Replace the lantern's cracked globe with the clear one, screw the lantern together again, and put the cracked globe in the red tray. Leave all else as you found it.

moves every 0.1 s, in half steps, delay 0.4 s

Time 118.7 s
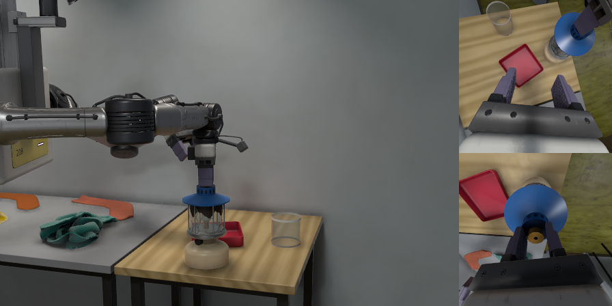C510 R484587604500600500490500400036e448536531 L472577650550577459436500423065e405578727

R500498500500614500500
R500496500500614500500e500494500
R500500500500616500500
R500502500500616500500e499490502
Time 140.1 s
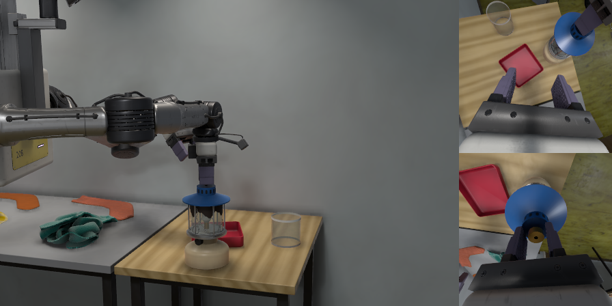C510 R484586604500600500500500400035e448535531 L472577650550577459436500423065e405578727

R500500500500614500500
R500500500500616500500
R500500500500616500500e499490502
R500500500500616500500
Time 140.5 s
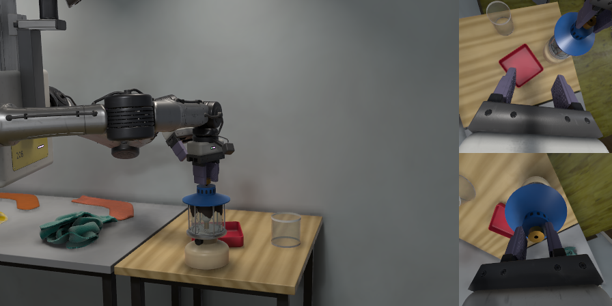C510 R484586605500600500427500432035e448534532 L472577650550577459436500423065e405578727

R500500500500616500500
R500502500500616500500e499494502
R500500500500614500500
R500498500500614500500
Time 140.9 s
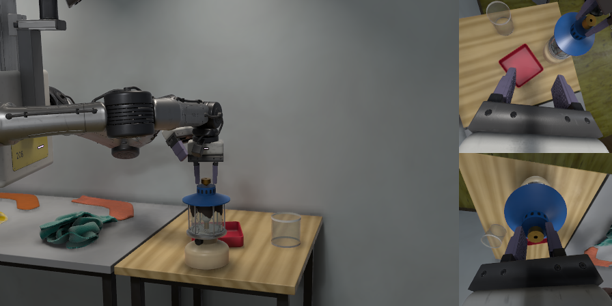C510 R484587604500600500400500497035e448533532 L472577650550577459436500423065e405578727

R501500498500616500500e499488502
R501500498500616500500
R500500500500616500500
R499502502500614500500e499492504
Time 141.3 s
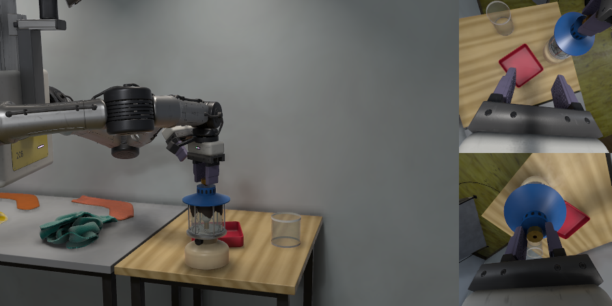C510 R484586605500600500437500578035e448531532 L472577650549577459436500423065e405578727

R500500500500614500500
R500500500501616498500
R500500500500616500500e498486501
R500500500500614500465
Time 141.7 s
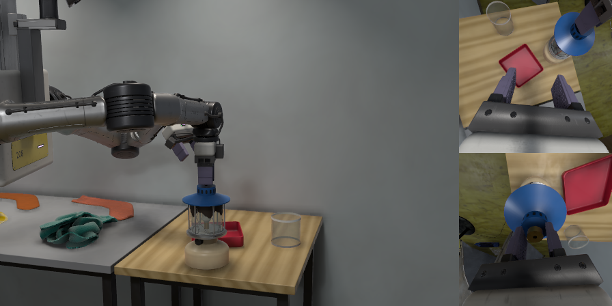C510 R484587604500600500515500599035e448529532 L473577650550577459436500423065e405578727

R500498500500616500500
R500500500500608500500e498484506
R500502500500570500500
R500500500
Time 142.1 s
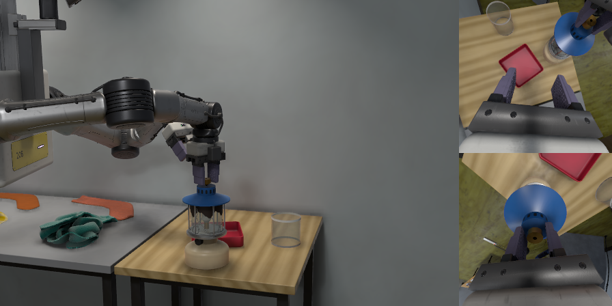C510 R484587604500600500582500557035e447527533 L472577650550577459436500423065e405578727

hold
R502500501500500500500
hold
hold
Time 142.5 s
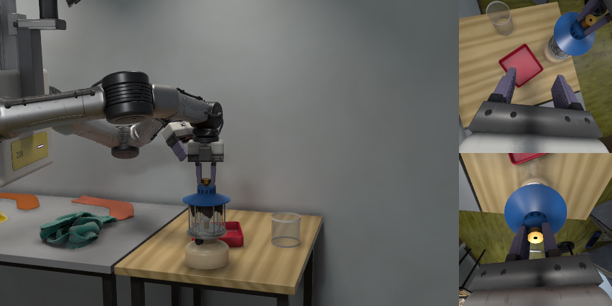C510 R484587604500600500600500498025e447524534 L472577650549577459436500423065e405578727

R501500502500454500500
R501502502500408500500
R501502502500384500500
R501502502500382500500e502516499
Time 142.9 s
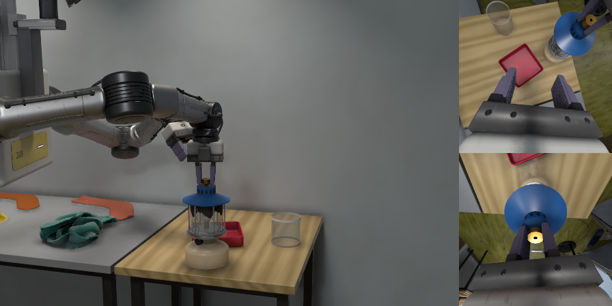C510 R484587604500600500600500497024e447524534 L472577650549577459436500423065e405578727

R502502501500382500500
R502504501500382500500e501508498
R501504502500382500500
R501504502500382500500
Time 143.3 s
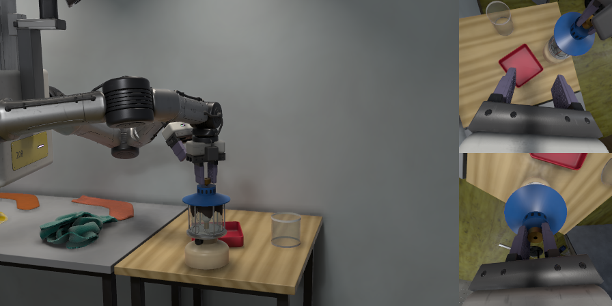C510 R484587604500600500583500555024e447526533 L472577650550577459436500423065e405578727

R501504502500382500500e502514501
R501504502500382500500
R501504502500382500500
R502504501500382500500e502512501
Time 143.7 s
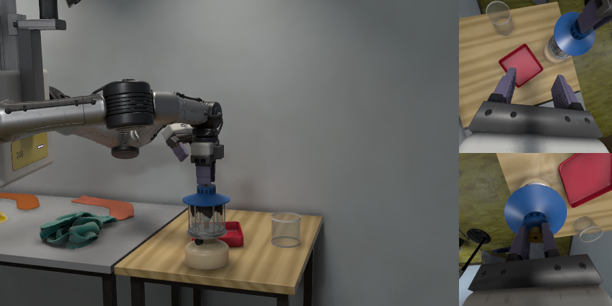C510 R484587604500600500516500599024e447528532 L472577650550577459436500423065e405578727

R502504501500382500500
R501504502500382500500e500506500
R501504502500382500500
R501504502500382500500
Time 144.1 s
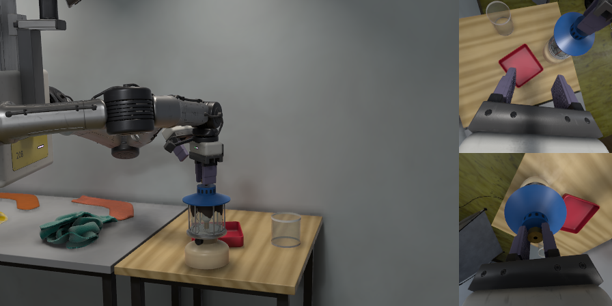C510 R484586604500600500439500579024e448531532 L472577650550577459436500423065e405578727

R501504502500382500500e500508500
R501504502500382500500
R501504502500382500500
R501504502500382500500e500508500
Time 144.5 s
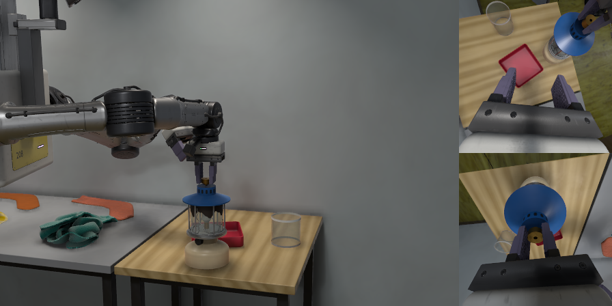C510 R484586604500600500400500509024e448532532 L472577650550577459436500423065e405578727

R501504502500382500500
R499504502500382500500e500504500
R499504502500382500500
R502504501500382500500
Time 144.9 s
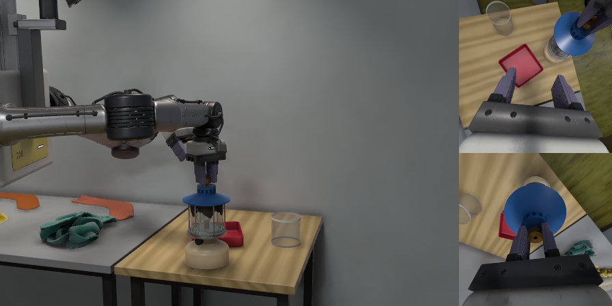C510 R484586604500600500426500433024e448534532 L472577650550577459436500423065e405578727

R501504502500382500500e499504498
R501504502500382500500
R501504502500382500500
R501504502500390500500e499506498
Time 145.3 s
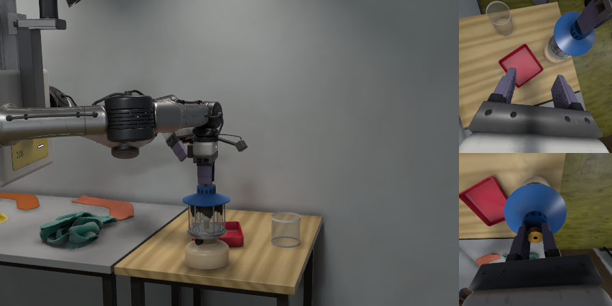C510 R484586604500600500498500400024e448535532 L473577650550577459436500423065e405578727

R499504502500428500500
R501504502500468500500
hold
hold
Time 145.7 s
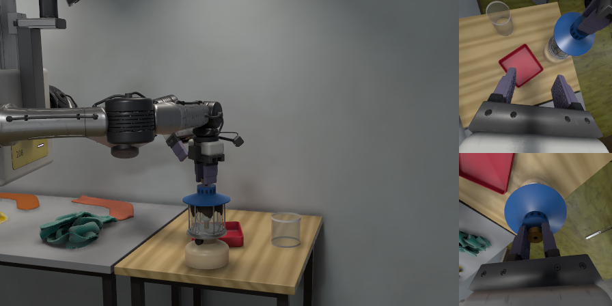C510 R484586604500600499572500430024e448536532 L472577650550577459436500423065e405578727

R500498500
R500496500
R501494502
R501494502
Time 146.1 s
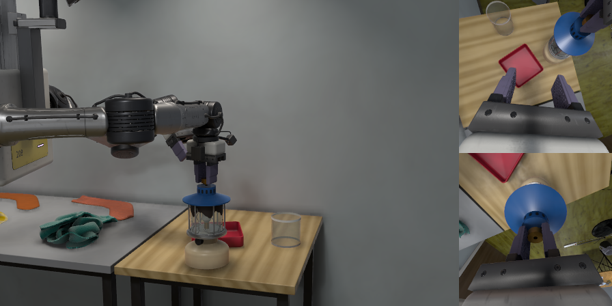C510 R484586604500600499585500448024e448536532 L472577650550577459436500423065e405578727

hold
hold
R502496501502500501511
R502498501
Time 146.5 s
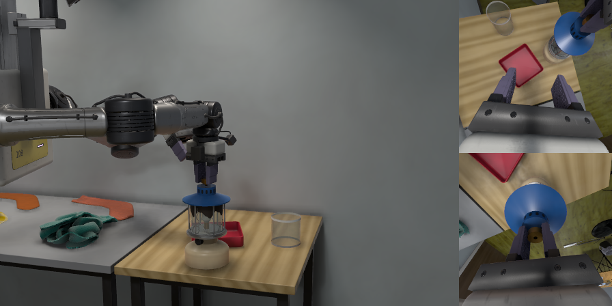C510 R484586604500600499586500448024e448536532 L472577650549577459436500423065e405578727

hold
R501498502500508500500
R500500500500546500500
R498504499500586500500e500498500
R498502499500610500500
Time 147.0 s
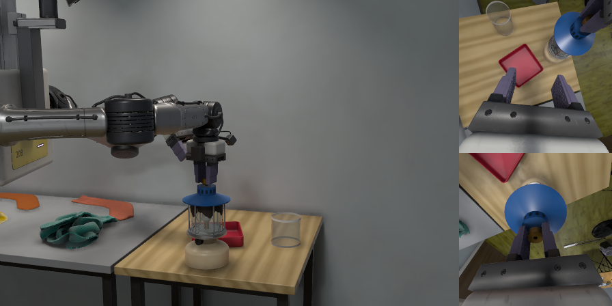C510 R484586604500600500586500448025e448536531 L472577650549577459436500423065e405578727

R500500500500616500500e501492504
R502498501500616500500
R500500500500614500500
R500500500500614500500e499494498
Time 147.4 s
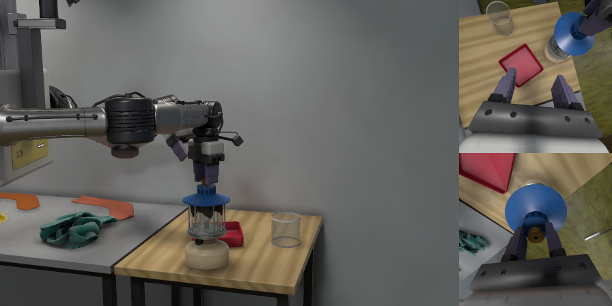C510 R484586605500600500558500419035e448536531 L472577650549577459436500423065e405578727

R500502500500616500500
R500500500500616500500
R500502500500616500500e501494504
R501500498500616500500
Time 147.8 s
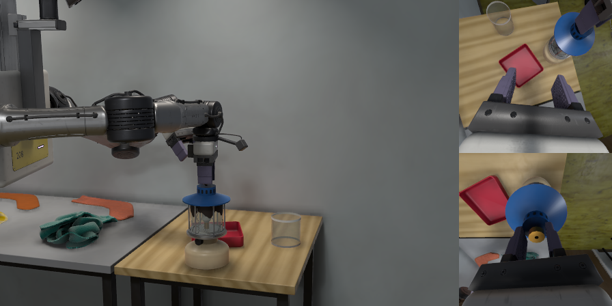C510 R484586605500600500480500402035e448535532 L473577650550577459436500423065e405578727

R500498500500616500500
R500498500500616500500e499488502
R500500500500614500500
R500500500500614500500
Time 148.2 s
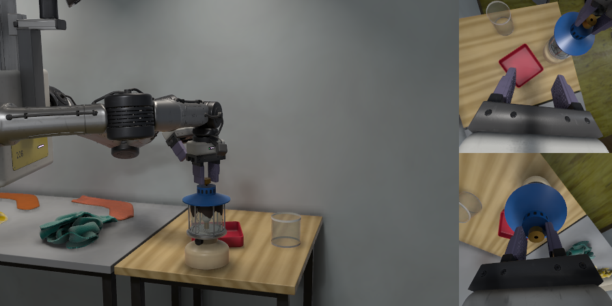C510 R484586605500600500414500448035e448534532 L472577650549577459436500423065e405578727

R500502500500616500500e499494502
R500500500500616500500
R500500500500616500500
R500500500500616500500e498490499
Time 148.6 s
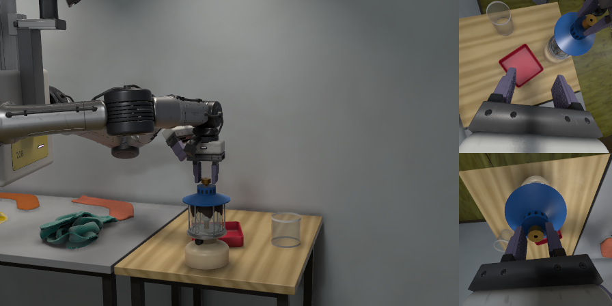C510 R484586605500600500404500527035e448532532 L473577650550577459436500423065e405578727

R500500500500614500500
R500498500500614500500e499486504
R500500500500616500500
R500500500500616500500
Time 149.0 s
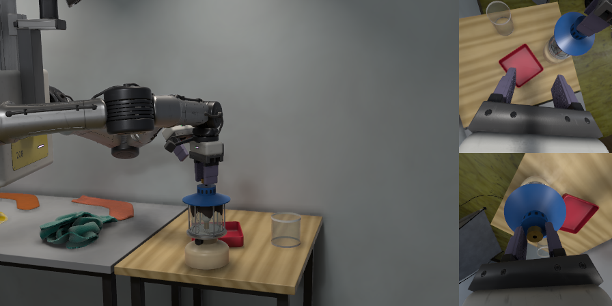C510 R484586605500600500446500584035e448531532 L473577650550577459436500423065e405578727

R500500500500616500500e499488504
R500500500500616500500
R500500500500616500465
R500500500501614498500e498484501
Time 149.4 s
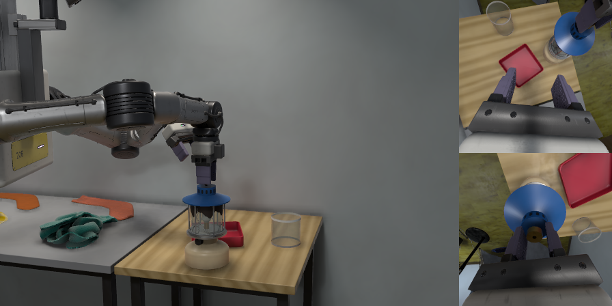C510 R484586605500600500535500594035e447528533 L473577650550577459436500423065e405578727

R500500500501608498500
R500500500500570500500
hold
R500498500500504500500
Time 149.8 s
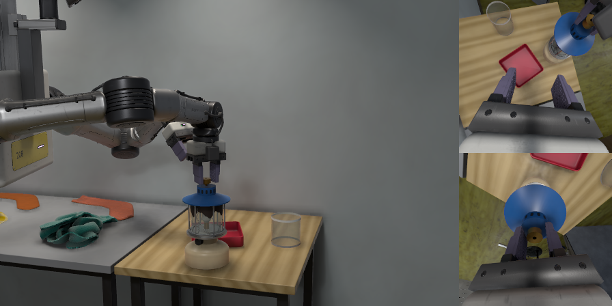C510 R484586605500600500592500538035e447526533 L473577650550577459436500423065e405578727

hold
hold
hold
hold
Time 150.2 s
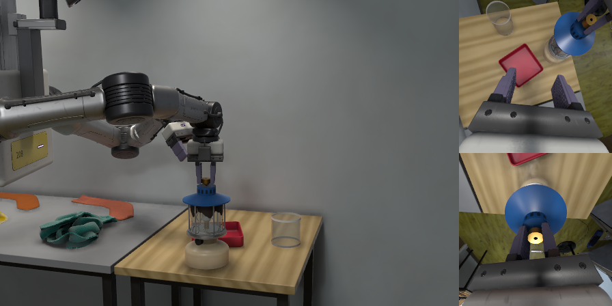C510 R484586605500600500600500498024e447524534 L472577650549577459436500423065e405578727

hold
R502496501
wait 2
R502496499500454500500
R502498499500408500500e501508496
R502498499500386500500
R502498499500386500500
R502500499500386500500e501512496
R502500499500384500500
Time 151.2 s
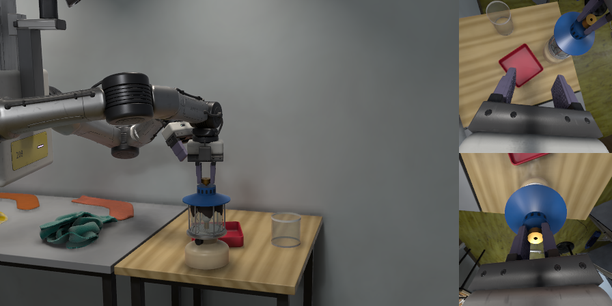C510 R484586605500600500600500509024e447525533 L472577650549577459436500423065e405578727

R502500501500384500500e501508498
R502500501500384500500
R504500501500386500500
R504500501500386500500e501508502
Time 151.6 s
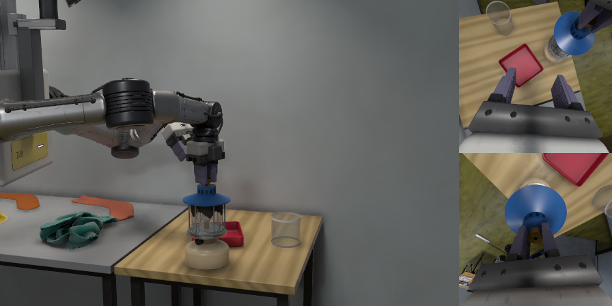C510 R484586604500600500562500578024e447528533 L472577650549577459436500423065e405578727

R502500501500384500500
R502500501500384500500
R502500501500384500500e500504500
R502500501501384498500
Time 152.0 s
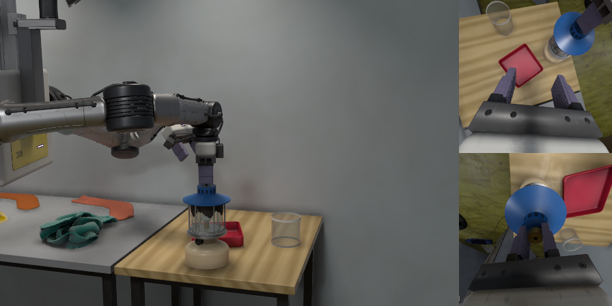C510 R484586604500600500485500599024e448530532 L472577650549577459436500423065e405578727

R502500501501384498500
R502500501500386500500
R501500502500386500500e501506502
R501500502500384500500
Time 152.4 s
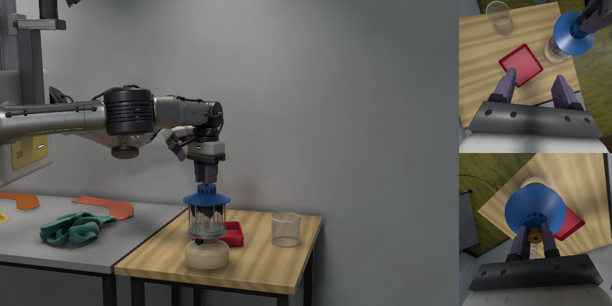C510 R484586604500600500417500556024e448531532 L472577650549577459436500423065e405578727

R501500502500384500500e500502500
R501500502502384501500
R501500502502384501500
R499502502500384500500e500504500
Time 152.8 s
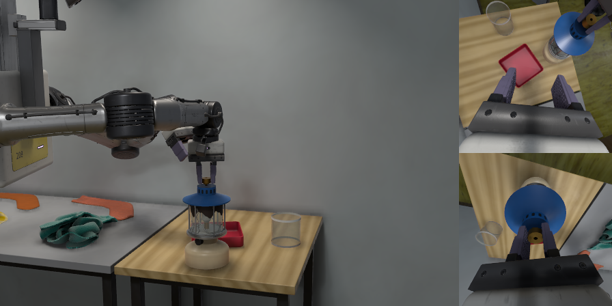C510 R484586604500600500403500478024e448533532 L472577650550577459436500423065e405578727

R499500502500384500500
R499500502500386500500
R500500500500386500500e501504502
R500500500500384500500
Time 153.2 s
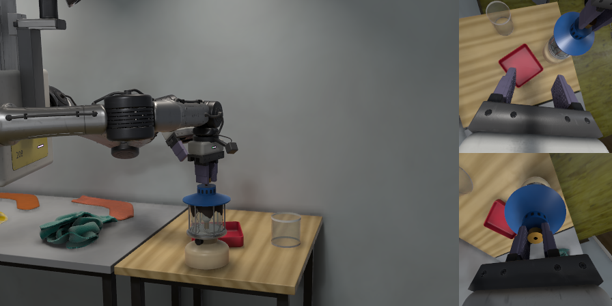C510 R484586604500600500451500413024e448534531 L472577650549577459436500423065e405578727

R500498500500384500500
R500500500500392500500e501502502
R500500500500430500500
R500500500
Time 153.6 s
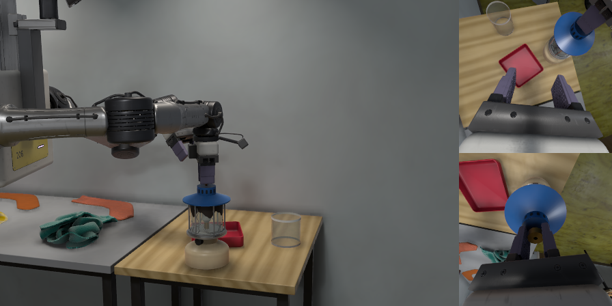C510 R484586604500600500530500405024e448535532 L472577650550577459436500423065e405578727

hold
hold
hold
hold
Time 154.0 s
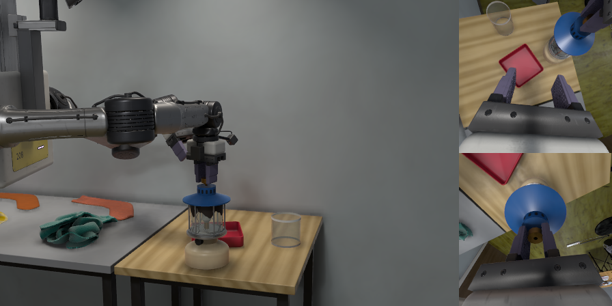C510 R484586604500600500585499447024e448535532 L472577650550577459436500423065e406579727

R500502500
hold
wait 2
R500482500 Le493490502
R494462500
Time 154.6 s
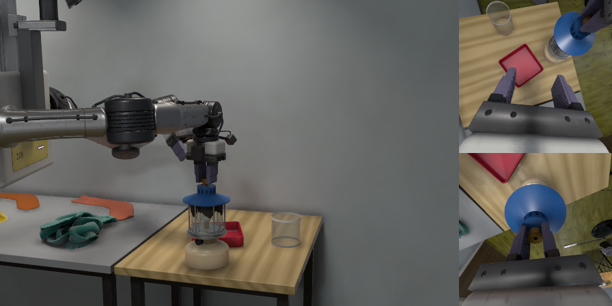C510 R484586604500600500585500448024e448536531 L472577650550577459436500423065e406579727

R475446499500504500500
R451452498499510502500
R423478498500516500500
R408516500500520500500e498498472
R408556500499518502500e498516477
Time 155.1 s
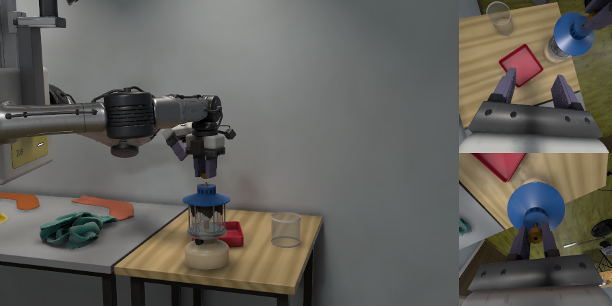C510 R484581604501600500585500448024e448533531 L473577650550577459436500423065e405577727

R421576500499516502500
R434592499499514502500
R442596500502512501500
R448602499500512500500
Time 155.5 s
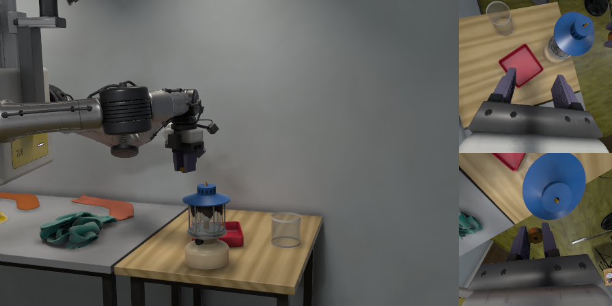C510 R468579604501600500579499438024e447530526 L472577650550577459436500423065e405577727

R452602499500510500500 L501500498
R456602500500508500500 L504502485500502500500
R456602500500508500500e493562508 L510502467500504500500
R461604499500508500500e492558512 L515504442500508500500
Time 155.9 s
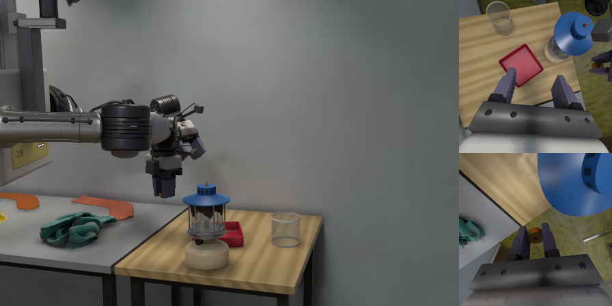C510 R454599604500600500572500431024e447538524 L473577650550577459436500423065e405578727

R467602499500508500500 L519504422502510501500
R480594498 L523506409502510501500
R490580499 L526506403500510500500
R498558499 L527508402500512500500
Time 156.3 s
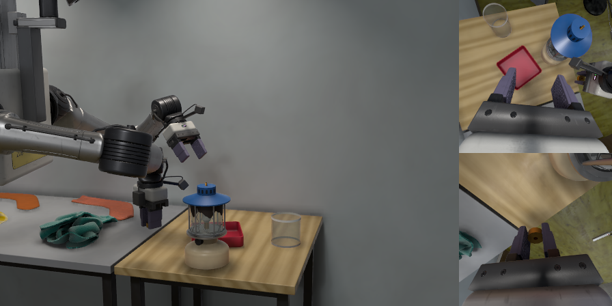C510 R445620604500600500568500426024e447552525 L474577645549577458435500424065e408579724

R500536500502500501514 L525506401502512501500
R502516501 L523504407502512501500
L520504418500510500500
R500500500 L515504440500506500500
